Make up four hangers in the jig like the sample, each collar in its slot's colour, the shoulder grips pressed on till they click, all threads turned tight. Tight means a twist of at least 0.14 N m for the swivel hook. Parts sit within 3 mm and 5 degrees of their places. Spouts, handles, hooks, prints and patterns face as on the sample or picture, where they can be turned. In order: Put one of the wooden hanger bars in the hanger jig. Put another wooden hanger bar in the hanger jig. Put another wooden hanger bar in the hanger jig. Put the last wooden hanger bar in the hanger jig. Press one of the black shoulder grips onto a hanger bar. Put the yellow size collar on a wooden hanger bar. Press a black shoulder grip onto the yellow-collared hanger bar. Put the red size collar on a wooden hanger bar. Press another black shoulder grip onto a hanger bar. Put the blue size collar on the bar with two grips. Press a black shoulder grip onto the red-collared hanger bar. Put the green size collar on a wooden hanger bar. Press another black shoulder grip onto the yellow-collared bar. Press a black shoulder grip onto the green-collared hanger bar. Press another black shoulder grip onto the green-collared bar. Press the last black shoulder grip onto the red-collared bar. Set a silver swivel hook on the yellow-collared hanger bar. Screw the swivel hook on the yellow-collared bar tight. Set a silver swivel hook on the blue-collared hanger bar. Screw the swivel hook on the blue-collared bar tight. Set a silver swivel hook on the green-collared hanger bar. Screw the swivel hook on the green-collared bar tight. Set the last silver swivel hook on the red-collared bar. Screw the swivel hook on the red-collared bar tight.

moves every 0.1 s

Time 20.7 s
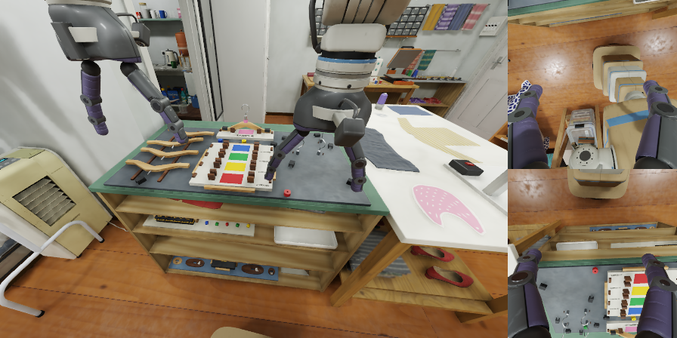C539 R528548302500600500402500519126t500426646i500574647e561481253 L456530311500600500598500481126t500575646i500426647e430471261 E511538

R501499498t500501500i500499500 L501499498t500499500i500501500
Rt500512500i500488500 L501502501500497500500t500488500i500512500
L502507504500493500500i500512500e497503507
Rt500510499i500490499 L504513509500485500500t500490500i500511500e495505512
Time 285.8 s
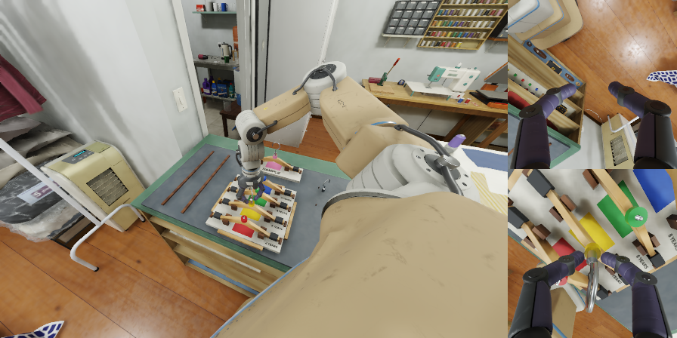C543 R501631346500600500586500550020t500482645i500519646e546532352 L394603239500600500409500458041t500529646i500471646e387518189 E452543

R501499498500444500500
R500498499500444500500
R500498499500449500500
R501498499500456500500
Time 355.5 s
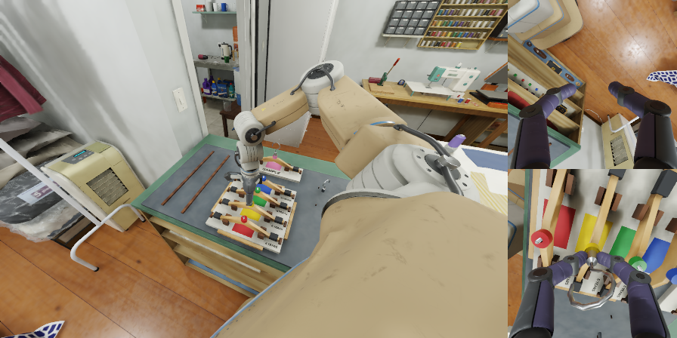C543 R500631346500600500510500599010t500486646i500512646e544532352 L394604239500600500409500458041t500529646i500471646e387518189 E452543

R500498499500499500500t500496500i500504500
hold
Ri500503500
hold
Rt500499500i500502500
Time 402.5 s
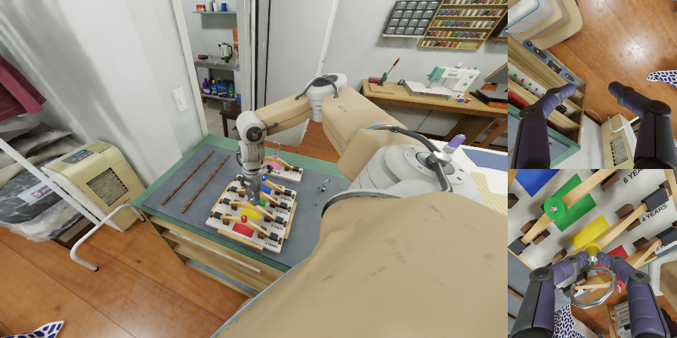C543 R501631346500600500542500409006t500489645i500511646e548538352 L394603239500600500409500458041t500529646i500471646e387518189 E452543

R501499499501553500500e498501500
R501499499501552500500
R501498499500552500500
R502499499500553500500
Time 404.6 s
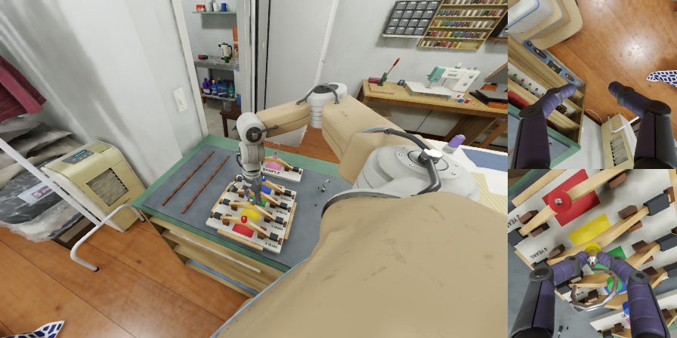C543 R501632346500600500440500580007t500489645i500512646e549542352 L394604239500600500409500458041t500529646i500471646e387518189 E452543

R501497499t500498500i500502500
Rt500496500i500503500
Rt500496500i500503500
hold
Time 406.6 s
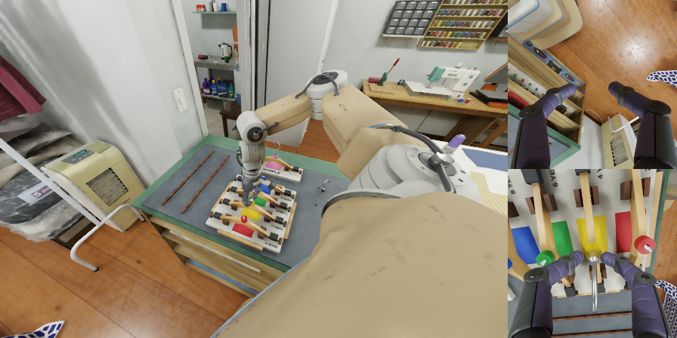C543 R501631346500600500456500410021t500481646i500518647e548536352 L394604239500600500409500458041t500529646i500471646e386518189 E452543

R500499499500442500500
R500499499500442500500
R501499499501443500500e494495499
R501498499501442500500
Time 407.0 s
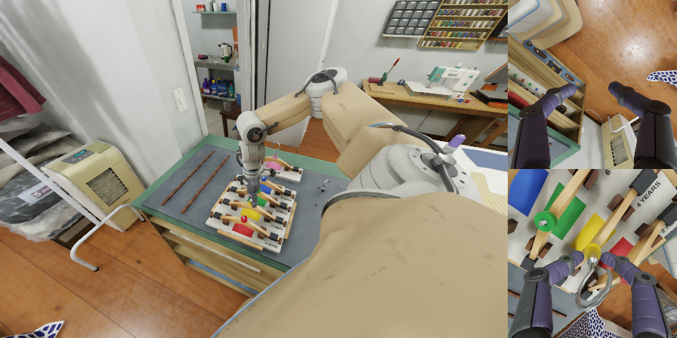C543 R501631346500600500535500406021t500481646i500518647e547534352 L394603239500600500409500458041t500529646i500471646e386518189 E452543

R500498499501441500500
R500498499500442500500
R501499499500443500500
R501499498500442500500
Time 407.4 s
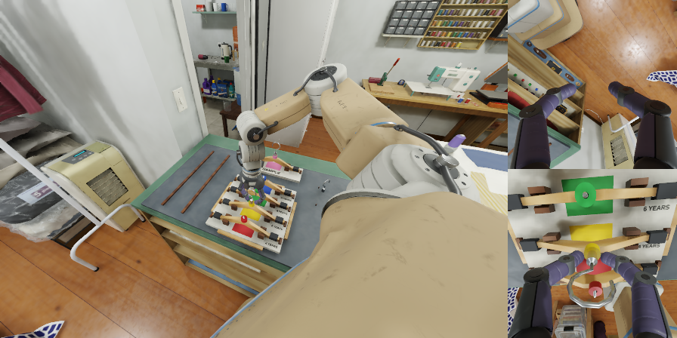C543 R501631346500600500593500462021t500481646i500518647e547533352 L394603239500600500409500458041t500529646i500471646e387518189 E452543

R501498498500442500500
R500498499500443500500e498503500
R500498499501445500500
R501499499501452500500
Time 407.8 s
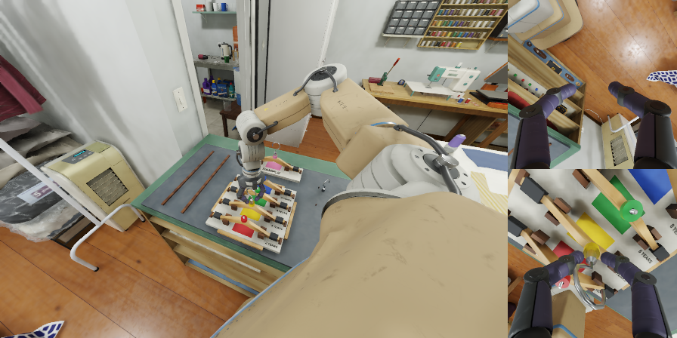C543 R501631346500600500592500539021t500481646i500518647e547533352 L394603239500600500409500458041t500529646i500471646e387518189 E452543

R501499499500465500500
R501499498500482500500
hold
R500498499
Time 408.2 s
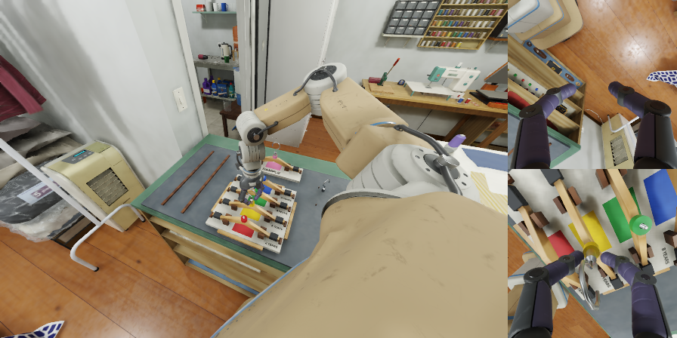C543 R501631346500600500580500560021t500481646i500518647e546532352 L394603239500600500409500458041t500529646i500471646e387518189 E452543

hold
R500498499500499500500t500506500i500495500
R500498499
R500499499499499500500t500506500i500495500
R500499499t500506500i500495500
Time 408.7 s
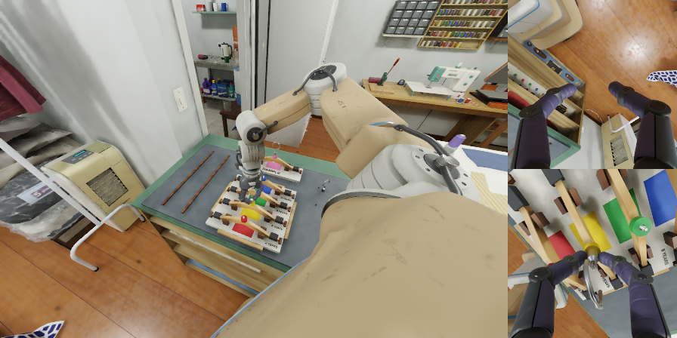C543 R501631346500600500579500561011t500486647i500514647e546532352 L394603239500600500409500458041t500529646i500471646e387518189 E452543

Rt500502499i500498499
R500500499t500513493i500480490
R501500499501507500500t500525485i500464477
R501499499501521500500t500532479i500455467
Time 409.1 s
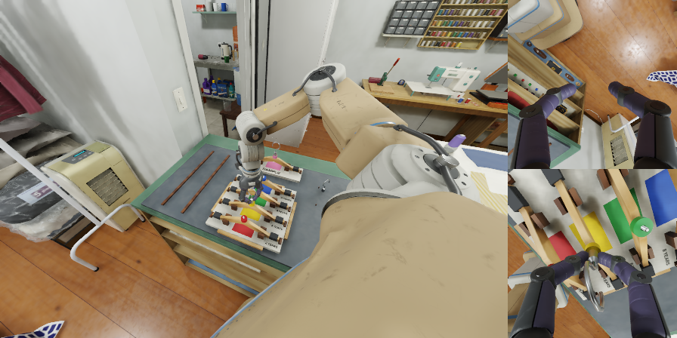C543 R501631346500600500581500558007t500489645i500512646e546533352 L394603239500600500409500458041t500529646i500471646e387518189 E452543

R501499499500534500500
R500499499500543500500t500530481i500456468e497501500
R501498499500547500500
R501498499500549500500
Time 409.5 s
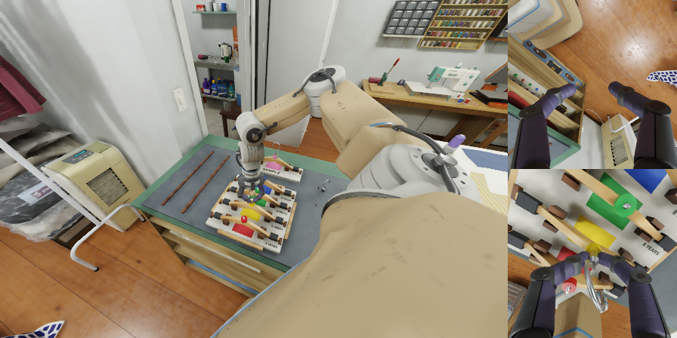C543 R501632346500600500600500506006t500490645i500512646e547534352 L394604239500600500409500458041t500529646i500471646e387518189 E452543

R501499499500549500500
R501499498500547500500
R501499498500548500500
R501499499500548500500
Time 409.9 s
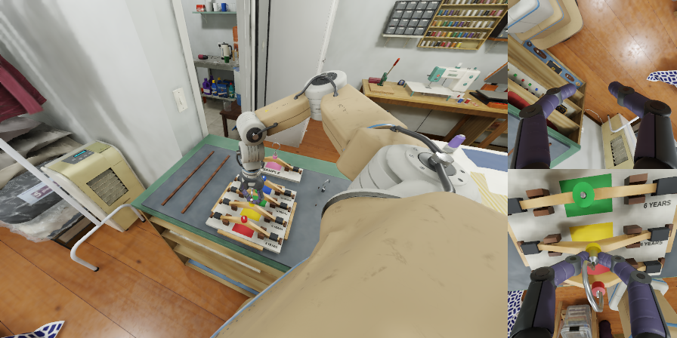C543 R501632346500600500581500441006t500490645i500512645e548536352 L394604239500600500409500458041t500529646i500471646e387518189 E452543

R501498499500546499500e497502500
R501498499500541500500
R501499499500530500500
R501499499500515500500
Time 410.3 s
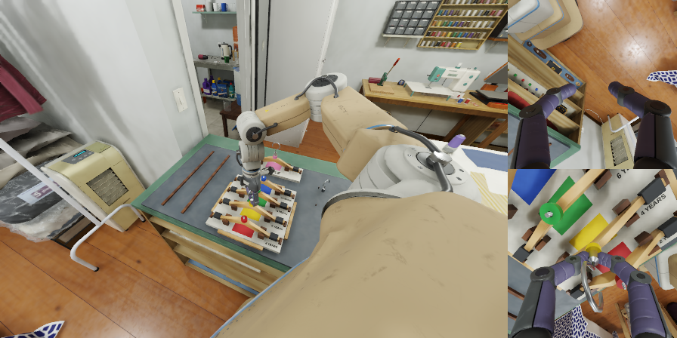C543 R501632346500600499537499407006t500490645i500512645e548537352 L394604239500600500409500458041t500529646i500471646e387518189 E452543

hold
hold
Rt500523486i500465478
Rt500508497i500487495
R501498499t500499500i500501500
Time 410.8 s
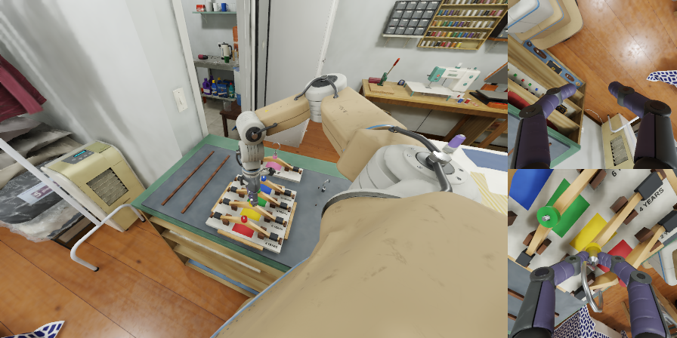C543 R501632346500600499533499406007t500489645i500512646e548537352 L394604239500600500409500458041t500529646i500471646e387518189 E452543

Rt500497500i500503500
Rt500496499i500505500
Rt500494499i500506500
Rt500495500
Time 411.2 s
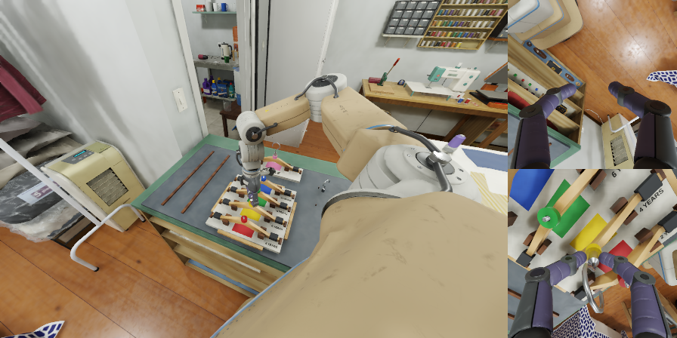C543 R501632346500600499533499406017t500483645i500517646e548537352 L394604239500600500409500458041t500529646i500471646e386518189 E452543

Rt500497501i500502501
hold
R500498498
R500497498
R500495499500495500500
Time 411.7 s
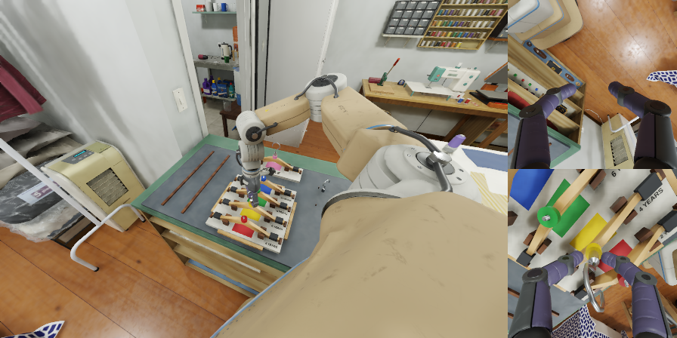C543 R501631346500600499534499406022t500480646i500519647e548537352 L394604239500600500409500458041t500529646i500471646e387518189 E452543

R500494499500488500500
R501491498500479500500
R501488497501473500500
R500483498501475500500
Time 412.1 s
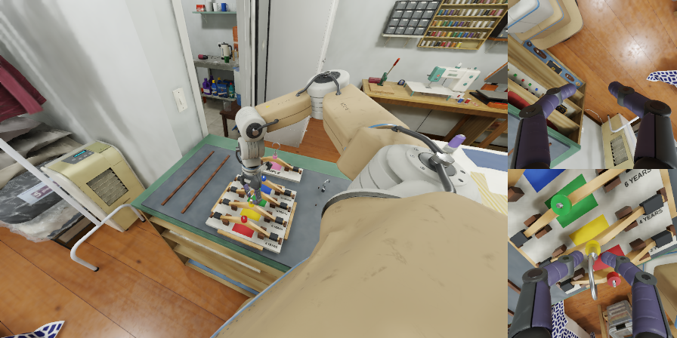C543 R501628346500600500561500421022t500480646i500519647e548535352 L394604239500600500409500458041t500529646i500471646e386518189 E452543

R500478499500482500500e499485499
R500473499500490500500e499481498
R501472499e499478497
R501478498e501484498
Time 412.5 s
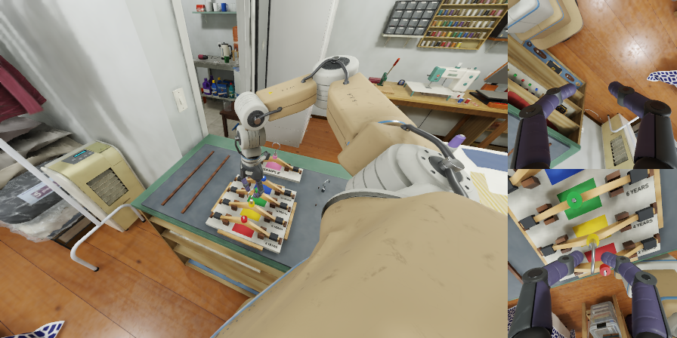C543 R501618346500600500570500429022t500480646i500519647e549528352 L394604239500600500409500458041t500529646i500471646e386518189 E452543

R500485498e500490499
R500492498
hold
hold
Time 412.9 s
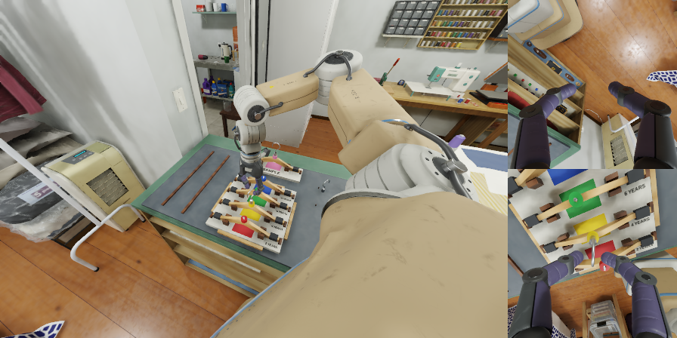C543 R501615346500600500570500429022t500480646i500519647e550526351 L394604239500600500409500458041t500529646i500471646e386518189 E452543

R501499499
Rt500505500i500495500
R501499498t500508497i500487495
R501499497499503500500t500503500i500496500
R501499498499517500500t500508497i500487495
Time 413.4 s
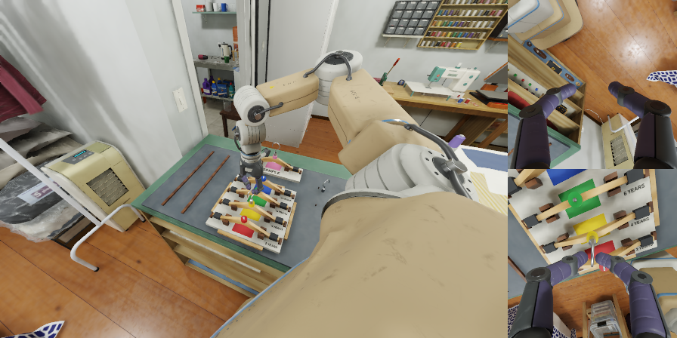C543 R501616346500600500569500428008t500486644i500511645e550526351 L394604239500600500409500458041t500529646i500471646e386518189 E452543

R501499498500533500500t500497501i500503501e497495499
R500499498501545500500t500498502i500505502
R500499498500553500500t500496502
R500499499500557500500t500499501
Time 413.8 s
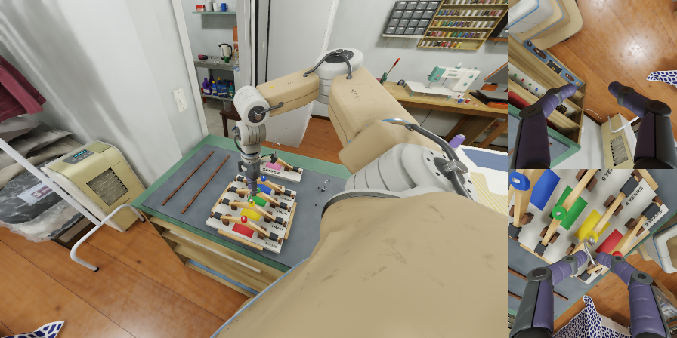C543 R501616346500600500517500401012t500485646i500513646e550525351 L394604239500600500409500458041t500529646i500471646e387518189 E452543

R501499499500556500500e497502500
R501499499500555500500
R501499499500553500500t500501500e497495499
R501499499500540499500
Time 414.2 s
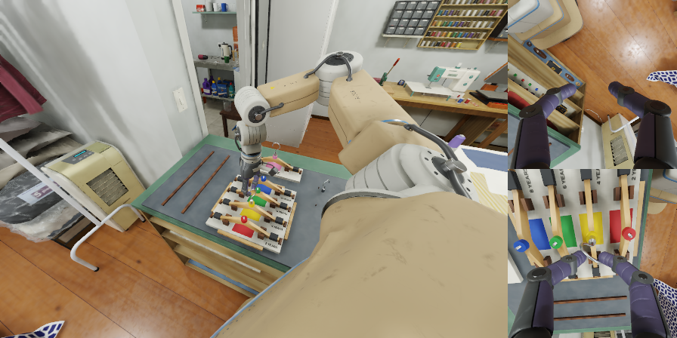C543 R501616346500600500443500418015t500484646i500516647e550526351 L394604239500600500409500458041t500529646i500471646e387518189 E452543

R500499498500528500500i500498499
R500499498500521500500t500502499
R501499499500521500500
R501499499500521500500
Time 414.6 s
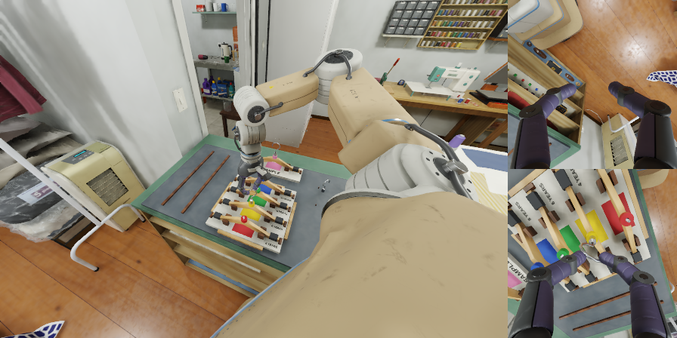C543 R501616346500600500418500443016t500484646i500516647e549525351 L394604239500600500409500458041t500529646i500471646e386518189 E452543

R501499499500521500500i500496499
R500499499500520500500e497499500
R500499499500520500500t500503499
R500499498500518500500
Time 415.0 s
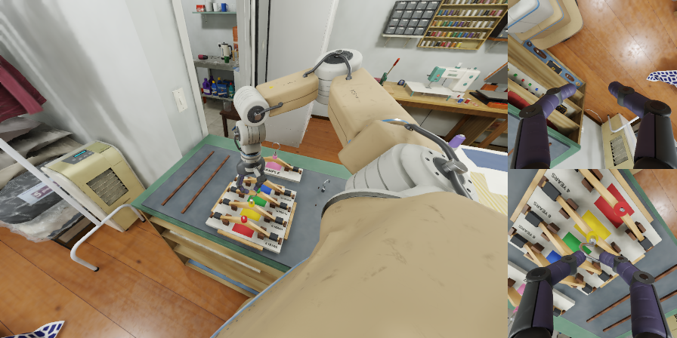C543 R501616346500600500405500469016t500484646i500517647e549526351 L394604239500600500409500458041t500529646i500471646e386518189 E452543

R501500498500514500500t500505498i500492497
R501500499500508500500t500509497i500488496
Rt500510496i500486494
R501499499500501500500t500511496i500484494
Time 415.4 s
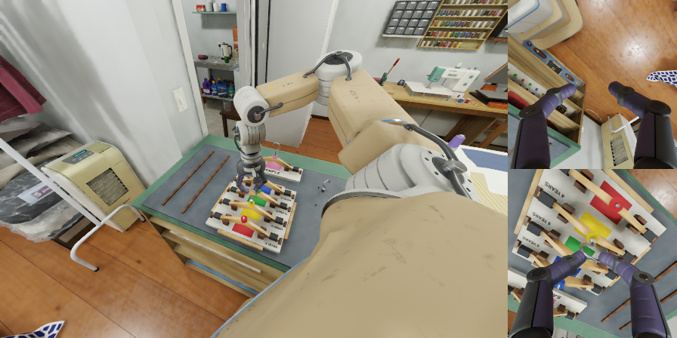C543 R501616346500600500402500481014t500485646i500516646e550526351 L394604239500600500409500458041t500529646i500471646e386518189 E452543

Rt500510496i500485494
R500499499500502500500t500510496
R500499498500506500500
R500499498500510500500
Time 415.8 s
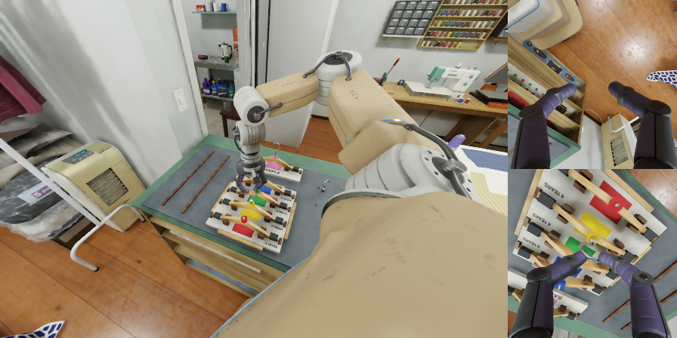C543 R501616346500600499401500484013t500485646i500515646e549526351 L394604239500600500409500458041t500529646i500471646e386518189 E452543

R501499499500508500500
hold
hold
hold
R500497498t500505498i500493497
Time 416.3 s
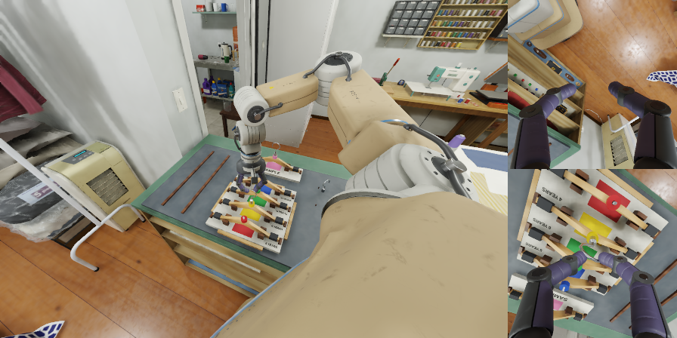C543 R501616346500600499400500490014t500485646i500515646e550526351 L394604239500600500409500458041t500529646i500471646e386518189 E452543

R500495498t500499500i500499500
R500491499t500498500i500502500e499493499
R501488499t500496500i500504500e499490498
R501490499t500496500i500504500e498491498
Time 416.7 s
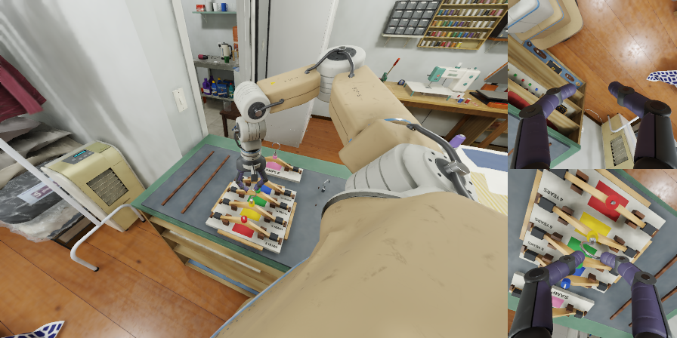C543 R501613346500600499400500491021t500481646i500519646e550524351 L394604239500600500409500458041t500529646i500471646e386518189 E452543

Re497496499
Rt500498500i500502500
hold
R500498499t500499500
R501492499499500502500
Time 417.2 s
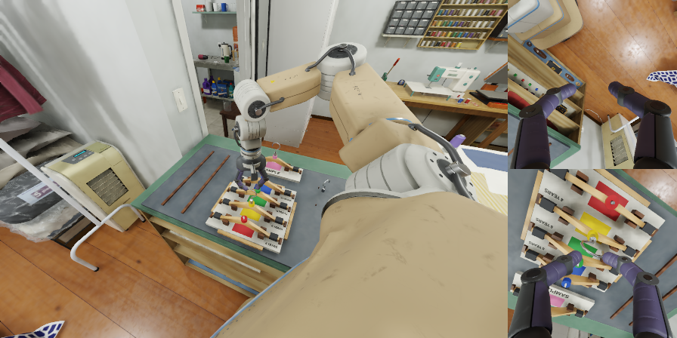C543 R501612346500600499400500491026t500478646i500521647e550523351 L394604239500600500409500458041t500529646i500471646e386518189 E452543

R506486499498499504500
R527485501496496510500
R548489502494493514500
R561497502496491515500
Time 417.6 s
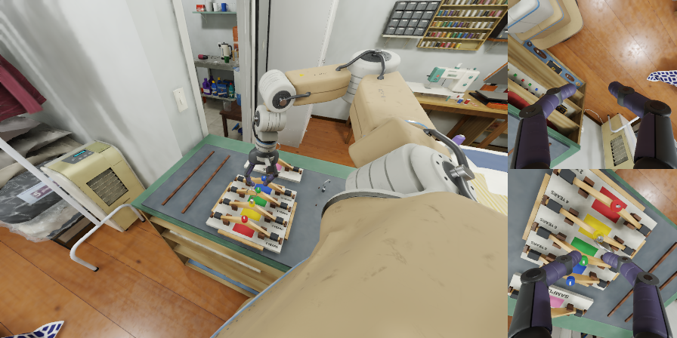C543 R511607346488599493402487486027t500478646i500521647e572527348 L395604239500600500409500458041t500529646i500471646e387518189 E452543

R560504502500490512500
R553507500503491508500
R545507499505492505500e544527465
R545508499506493503500e539514463
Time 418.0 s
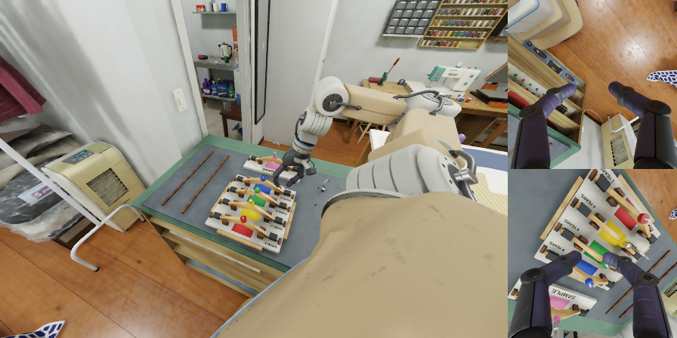C543 R531610347474596493407473473027t500478646i500521647e597543333 L394604239500600500409500458041t500529646i500471646e386519189 E452543

R553509500508492502500e540503454
R559511499509491501500e538493451
R559511499510491499500e531481452
R559513499510491497500e522474456
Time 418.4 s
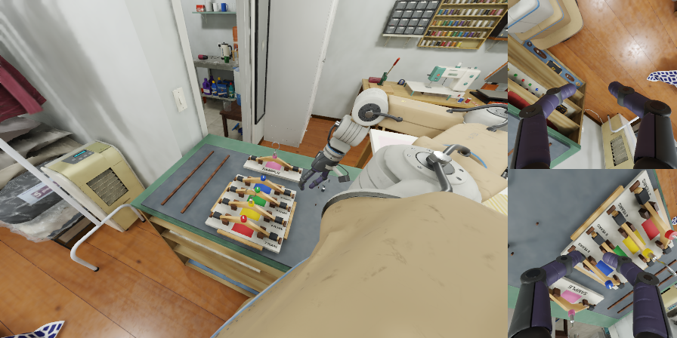C543 R554614348472596501412475460027t500478646i500521647e613540313 L394603240500600500409500458041t500529646i500471646e386518190 E452543

R559513499509490495500e516478462
R558514498507490493500e511487470
R557515497506490492500e506492477
R557517497503490490500e504494486
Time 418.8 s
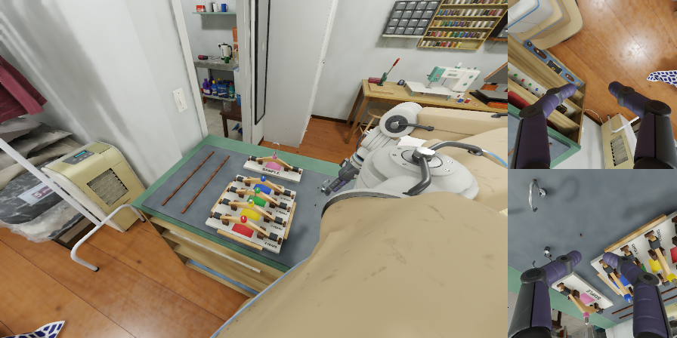C543 R579622348480598508417487445027t500478646i500521647e618534299 L394604240500600500409500458041t500529646i500471646e386519190 E452543

R554519498500490488500e499497501
R545518498496491487500e497497512
R531515499494494488500
R516510499495497490500
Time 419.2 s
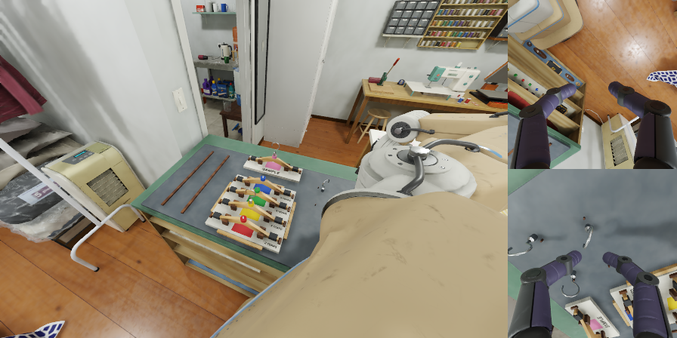C543 R598629348495600502423497436027t500478646i500521647e617532302 L394604240500600500409500458041t500529646i500471646e386519190 E452543

R506504499497499494500
hold
hold
hold
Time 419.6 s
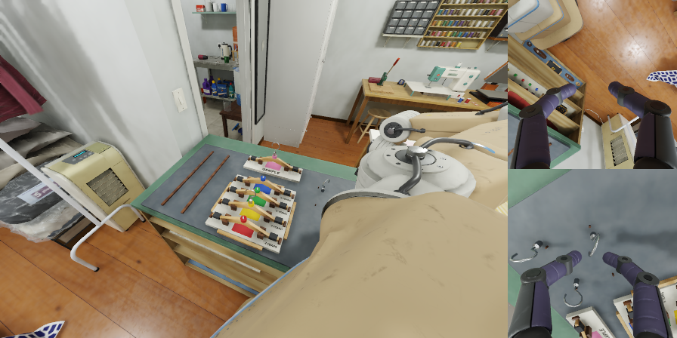C543 R600630347500600500424500435027t500478646i500521647e616532305 L394604240500600500409500458041t500529646i500471646e386519190 E452543

hold
hold
R499499499
hold
hold
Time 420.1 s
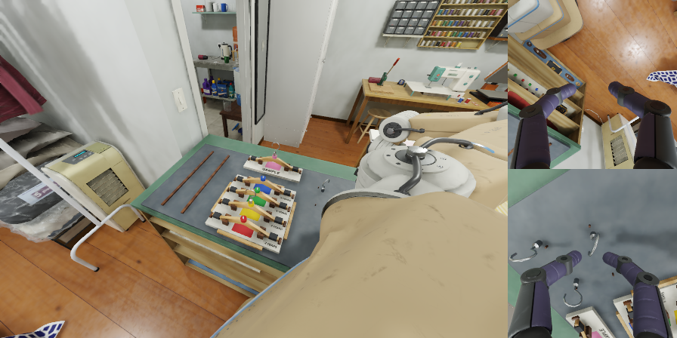C543 R599631348500600500424500435027t500478646i500521647e616532305 L394604240500600500409500458041t500529646i500471646e386518190 E452543

R499505497
R499513497500499500500
R499526497
R500535498501499500500
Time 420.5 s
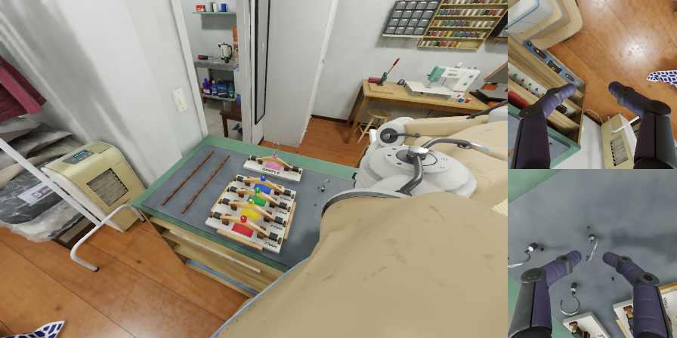C543 R599637347500600499424499435027t500478646i500521647e615534307 L394604240500600500409500458041t500529646i500471646e386519190 E452543

R500538498e495517514
R500536499e493518515
R500525499
R501514498
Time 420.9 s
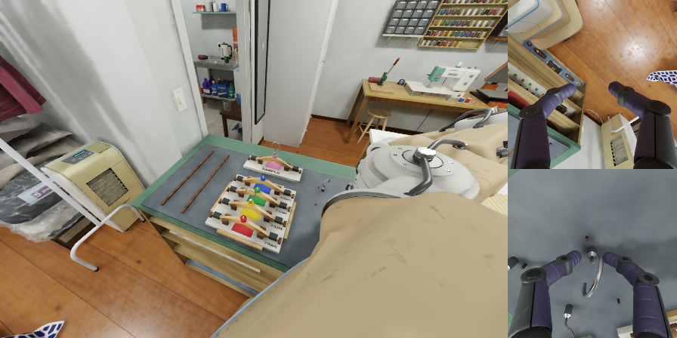C543 R599651347500600500425500434027t500478646i500521647e613540313 L394603240500600500409500458041t500529646i500471646e386518189 E452543

hold
R500500498
hold
hold
R500499499t500505500i500495500
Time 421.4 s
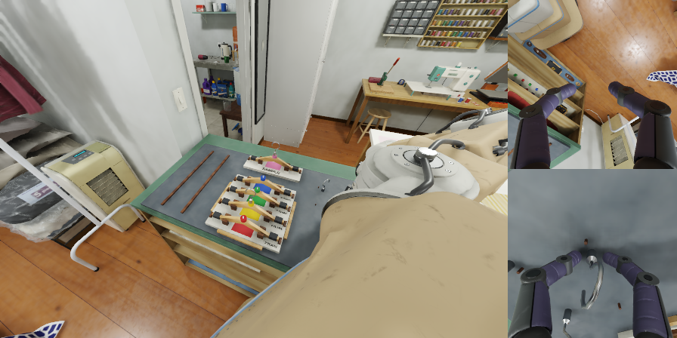C543 R599652347500600500425500434027t500478646i500521647e612540313 L394603240500600500409500458041t500529646i500471646e386518190 E452543

R500500499
Rt500505500i500495500
Rt500505500i500495500
Rt500505500i500495500
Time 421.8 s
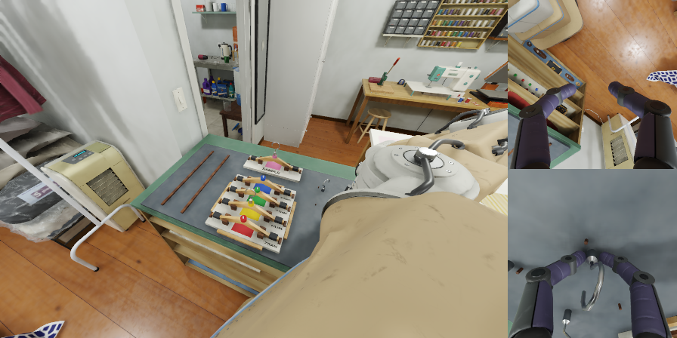C543 R599653347500600500425500434015t500484646i500515647e612540314 L394603240500600500409500458041t500529646i500471646e386518190 E452543

Rt500505500i500495500
Rt500502499i500497499
Rt500505497i500491496
Rt500509495i500485493
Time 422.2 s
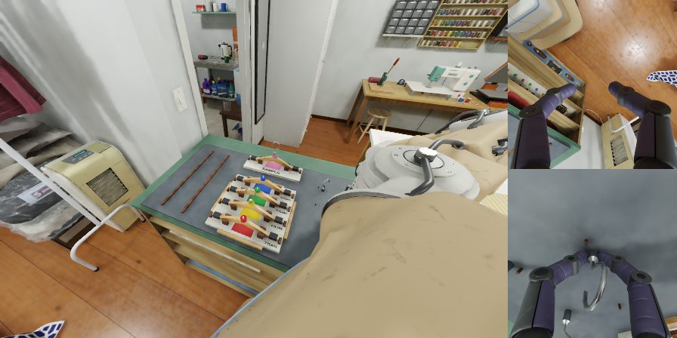C543 R599653347500600500425500434009t500487646i500513647e612540314 L394603240500600500409500458041t500529646i500471646e386518190 E452543

Rt500510495i500485493
Rt500510496
hold
hold
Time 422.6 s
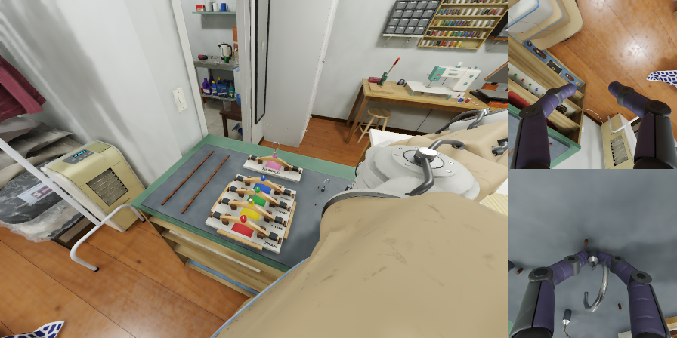C543 R599653347500600500425500434008t500488645i500512646e612540314 L394603240500600500409500458041t500529646i500471646e386518190 E452543

R501491498
R498482499501501501500
R483472505504506508500
R466465511507511515500
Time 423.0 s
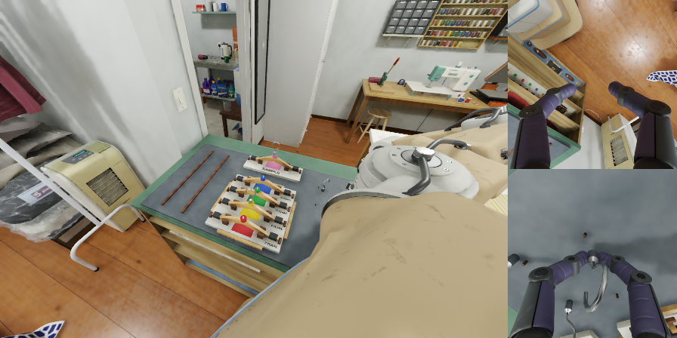C543 R596647348496600503422499437008t500488645i500512646e614538309 L394603240500600500409500458041t500529646i500471646e386518189 E452543

R453465517505516517500e506502486
R447471520500519514500e498508504
R443475523495521511500
R441477523492521509500
